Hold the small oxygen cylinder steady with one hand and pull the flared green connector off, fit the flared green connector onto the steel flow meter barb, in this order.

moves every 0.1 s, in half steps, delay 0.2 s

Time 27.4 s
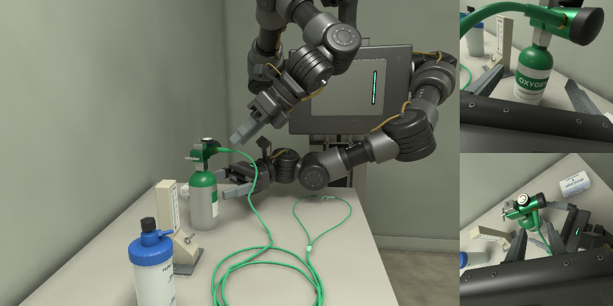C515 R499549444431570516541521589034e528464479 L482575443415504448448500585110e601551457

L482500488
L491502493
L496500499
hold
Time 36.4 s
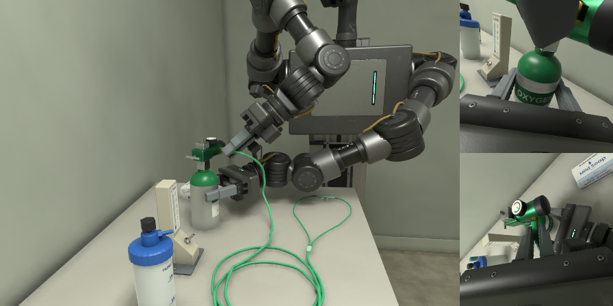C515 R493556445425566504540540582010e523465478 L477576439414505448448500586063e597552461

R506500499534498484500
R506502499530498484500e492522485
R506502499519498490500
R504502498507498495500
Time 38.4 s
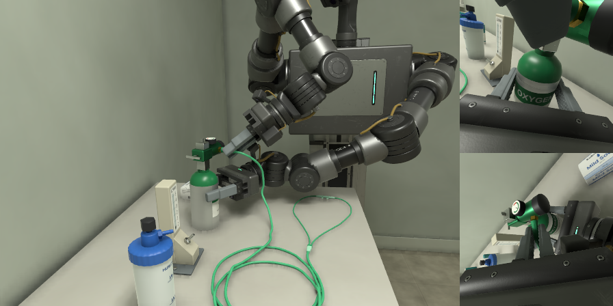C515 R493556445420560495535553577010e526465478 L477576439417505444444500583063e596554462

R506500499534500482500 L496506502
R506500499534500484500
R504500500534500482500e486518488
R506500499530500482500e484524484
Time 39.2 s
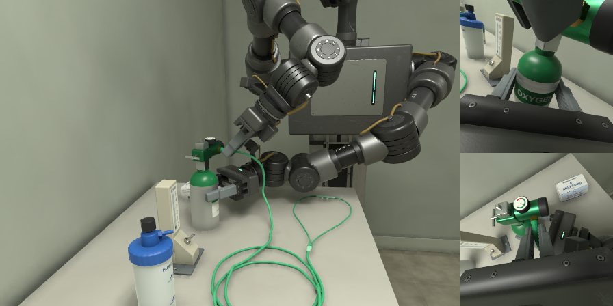C515 R494556446435572524543510590010e521469476 L477576439417505445445500583063e596554462

R503500496468498516500
R505498495466498516500e524482511
R503498494466498516500
R503498496466498516500e529492505
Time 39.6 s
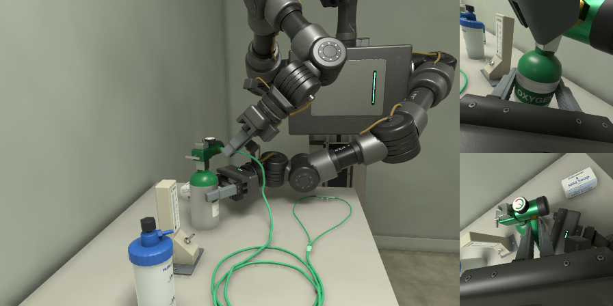C515 R494556446428568511541529587010e523466478 L477576439417504444444500583063e596554462

R503498496466498518500
R503498496470498516500
R506498497481498510500
R504498498494498503500
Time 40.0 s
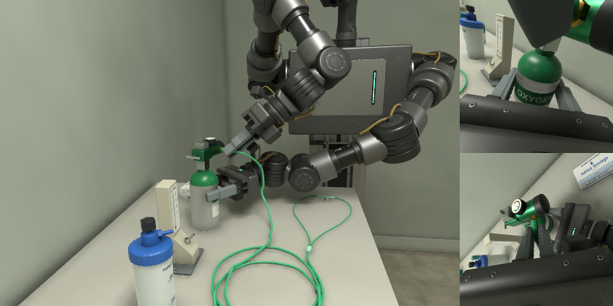C515 R493556445420559494535554577010e528466478 L477576439417504444444500583063e596554462

R504498500509500495500
R504500500523500487500
R506500499528500484500
R506500499530500484500
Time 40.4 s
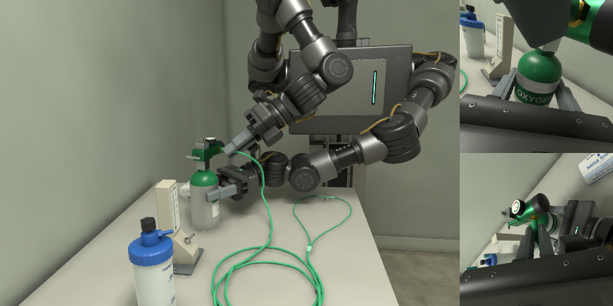C515 R493556445419558493534556576010e528466478 L477576439417505444444500583063e596554462

R506500499530500484500
R506500499530500484500
R506500499528500484500e487512494
R504500500526500485500
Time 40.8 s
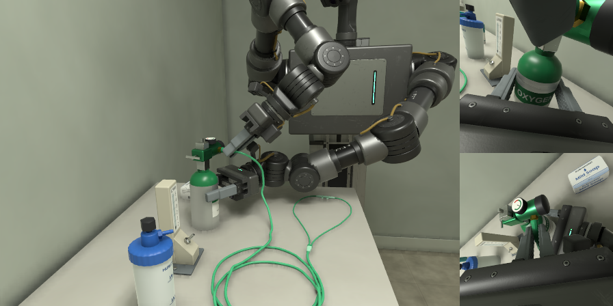C515 R494556446427568509540532586010e523466478 L477576439417505445445500583063e596554462

R504500500517498490500
R504500500507498495500
hold
hold
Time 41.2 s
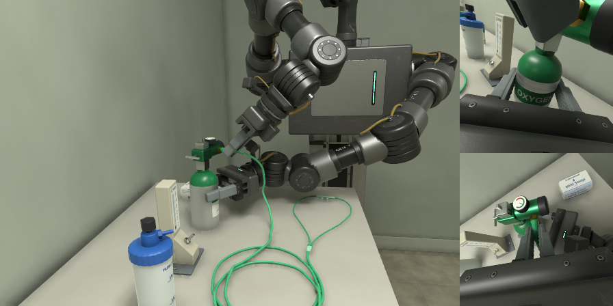C515 R494556446433571519542516589010e522468477 L477576439417505445445500583063e596554462

R505500495489500505500
R505500495477498513500
R505500493472498516500e517486508
R505498493469498514500
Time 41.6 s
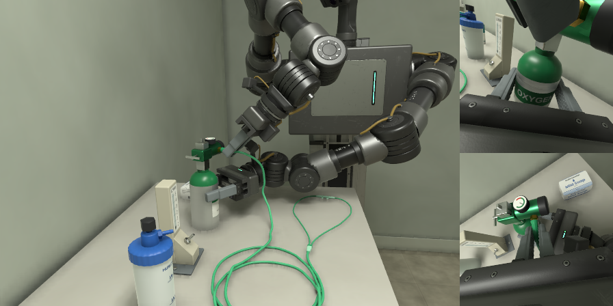C515 R494556446431570516542521588010e522467477 L477576439417504445445500583063e596554462

R505498493469498514500
R505498495470498516500
R505498495470498516500
R505498495471498514500
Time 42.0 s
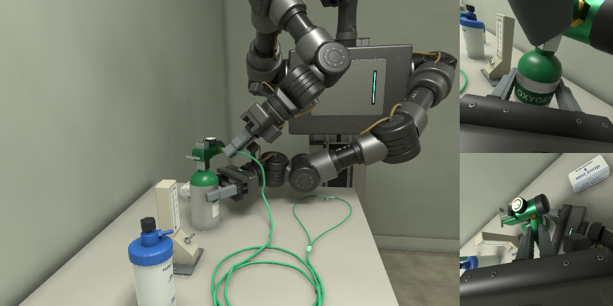C515 R494556445424565503538541583010e524466478 L477576439417504444444500583063e596554462

R505498495483498508500
hold
R506500497511498493500e501492506
R506500499525500487500
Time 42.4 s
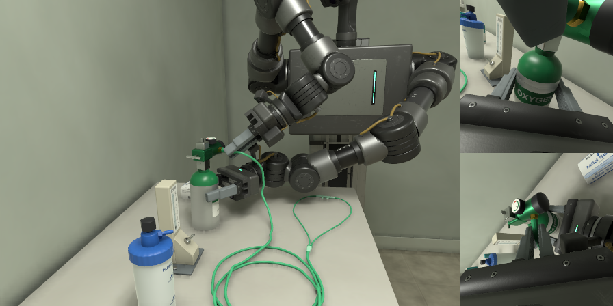C515 R494556445418557492533559574010e528467477 L477576439417504444444500583063e596554462

R506500499532500482500
R506500499532500482500
R506500499532500482500
R506500499532500482500
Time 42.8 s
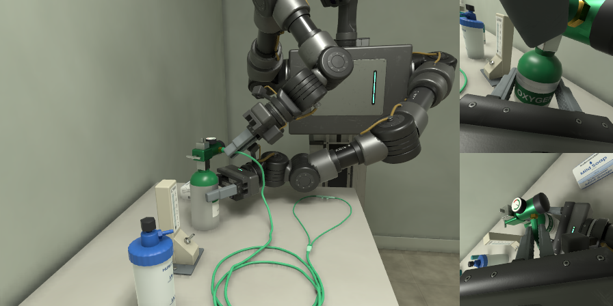C515 R494556445423564501537545581010e525466478 L477576439417505445445500583063e596554462

R506500499532500482500e489516489
R506500499532498484500e488524485
R504500500521498489500
R504500498506500497500
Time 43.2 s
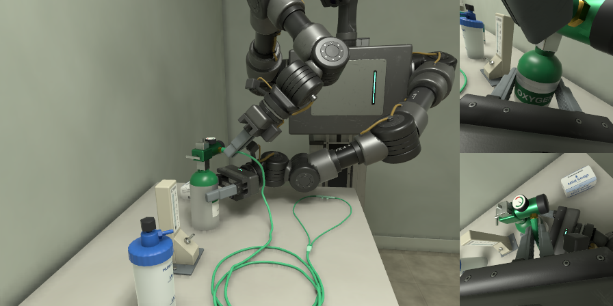C515 R495556446433571519543516589010e522469476 L477576439417505445445500583063e596554462

R504500498487498506500e505490505
R503500496473498511500e510480513
R503500496467498514500
R503498496468498516500e521484509
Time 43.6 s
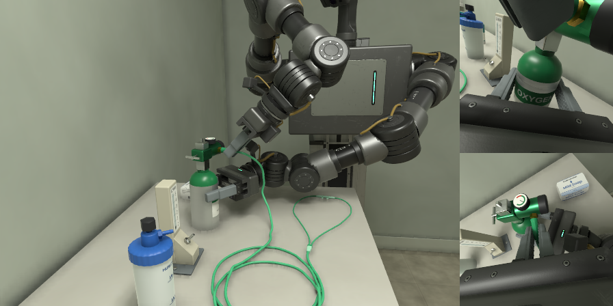C515 R495556446433571521542514589010e522469476 L477576439417505445445500583063e596554462

R503498494468498518500
R503498496468498516500e529494505
R505498495466498516500
R504498498468498516500
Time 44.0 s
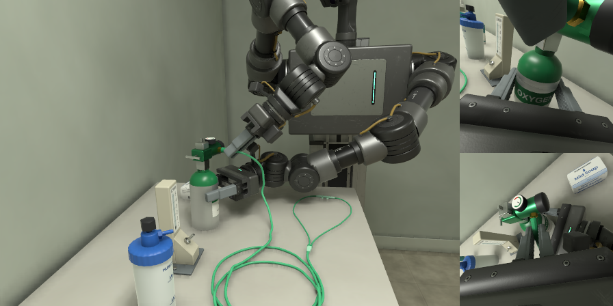C515 R494556445425566504539539584010e525466478 L477576439417505444444500583063e596554462

R504498498481498510500
hold
R506498497509500495500
R506500499523500487500
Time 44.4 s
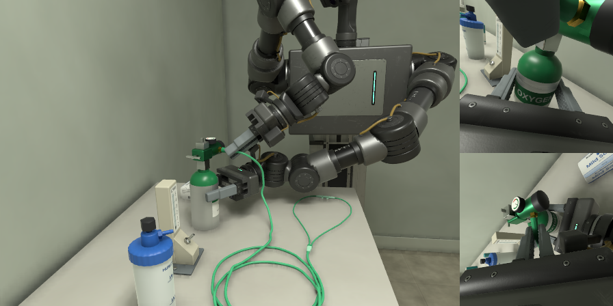C515 R494556445418557491533558574009e529467477 L477576439417504444444500583063e596554462

R506500499528500484500
R506500499528500484500
R506500499530500484500
R506500499530500484500
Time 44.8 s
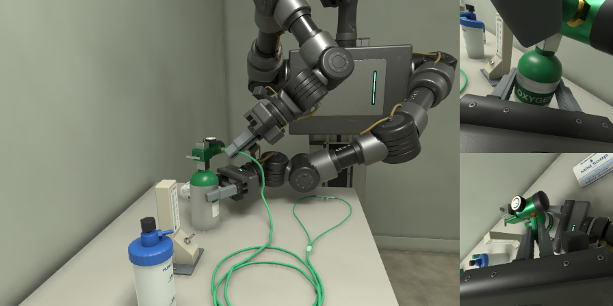C515 R495556445423564501538544582010e525466478 L477576439417505445445500583063e596554462

R504500500530500484500e487512492
R504500500528500484500
R504500500517498490500
hold
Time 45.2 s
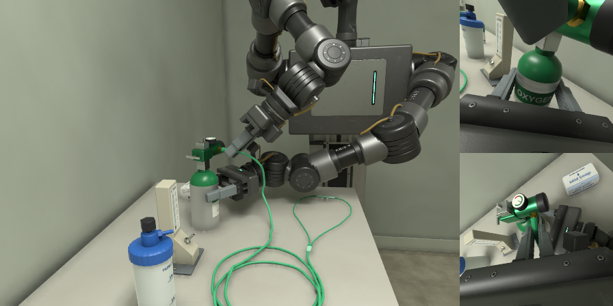C515 R495556445431570517542520588010e523468476 L477576439417505445445500583063e596554462

hold
hold
R505500495487498506500
R505500493473498513500e511488509
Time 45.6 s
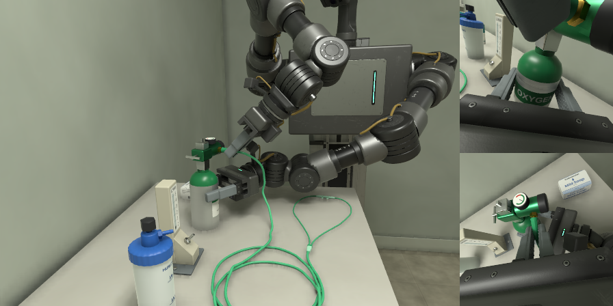C515 R495556445433571520542515589009e523468476 L477576439417504445445500583063e596554462

R503500494468498516500
R503498494466498516500
R503498494466498516500
R505498495468498516500
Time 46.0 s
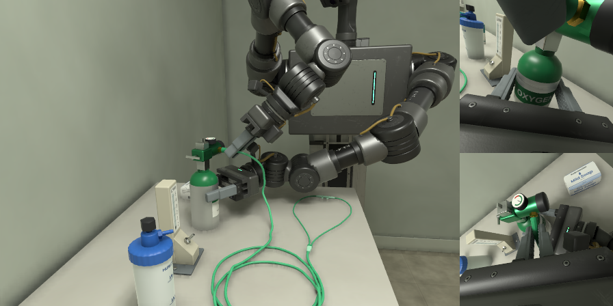C515 R495556445427568509540532586009e524467477 L477576439417504444444500583063e596554462

R506498497479498511500
hold
R506498497509500495500
R506500499523500489500
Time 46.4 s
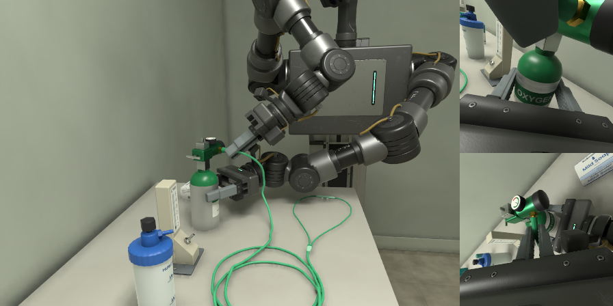C515 R495556445420560495535553578009e527467477 L477576439417504444444500583063e596554462

R506500499527500487500
R506500499528500484500e496496502
R506500499528500484500
R506500497528500484500
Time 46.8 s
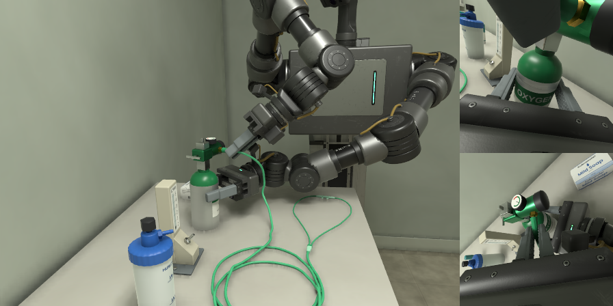C515 R495556445425566505539538584009e524467477 L477576439417505445445500583063e596554462

R506500497528500484500e489516489
R506500497526498485500
R504500500517498490500
hold
